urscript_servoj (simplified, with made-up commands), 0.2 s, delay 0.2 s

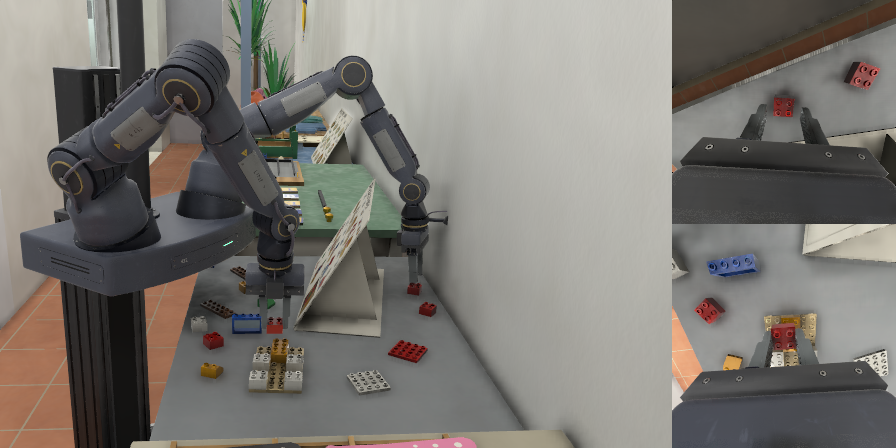R joints -6 59 14 112 -57 30 -54, 376 -36 75, -6 10 -99, 84 54 0, 30. L joints 30 51 -4 86 -25 29 -2, 487 436 52, 10 1 -100, 17 -99 0, 46. Torso joints 589. Base. Camera 1013 -968 619, -46 84 -29, 87 49 4
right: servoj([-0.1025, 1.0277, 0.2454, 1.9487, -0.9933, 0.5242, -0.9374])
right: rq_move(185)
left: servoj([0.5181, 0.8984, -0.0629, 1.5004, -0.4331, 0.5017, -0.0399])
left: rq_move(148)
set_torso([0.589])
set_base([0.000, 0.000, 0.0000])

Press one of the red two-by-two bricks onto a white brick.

right: servoj([0.0463, 0.9879, 0.2172, 1.9629, -1.0061, 0.5027, -1.0625])
right: rq_move(254)
set_base([0.000, 0.000, -0.0003])
